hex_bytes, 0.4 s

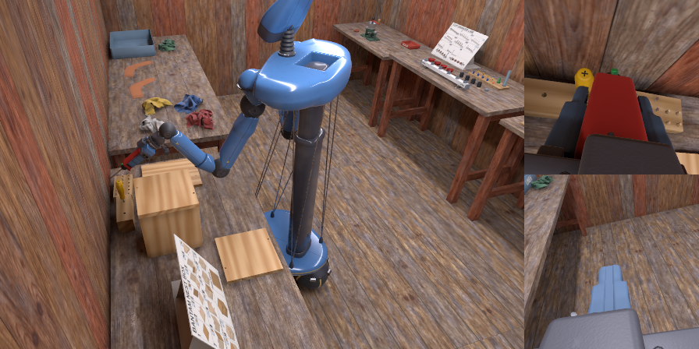R 68 996 2411, -24 27 93, 97 0 25, 0. L -579 1021 1475, -77 62 -15, -24 -6 97, 46. Base. Camera 1300, 1 60 80, 100 -2 0

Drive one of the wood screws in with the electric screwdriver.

800800800800800800FFF88698AAF18862A87B19D1800800800
